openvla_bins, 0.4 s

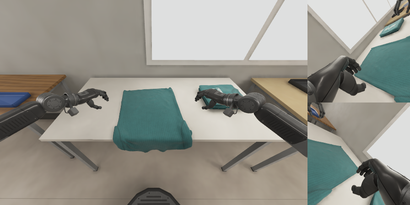R 267 5 607, -23 42 88, -54 -81 25, 40, tips 15 19 124, 21 75 125, 4 74 125, -13 75 122, -27 77 109. L -289 3 608, 23 43 87, -53 81 -25, 41, tips 15 -19 124, 21 -74 125, 4 -74 125, -13 -75 122, -28 -77 109. Base. Head 0 42. Camera 1429, 0 -73 -68

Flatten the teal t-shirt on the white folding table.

124 94 136 110 108 88 107 128 128 128 128 128 128 128 128 128 128 128 128 128 128 128 129 95 136 110 149 166 109 128 128 128 128 128 128 128 128 128 128 128 128 128 128 128 128 128 128 128 128
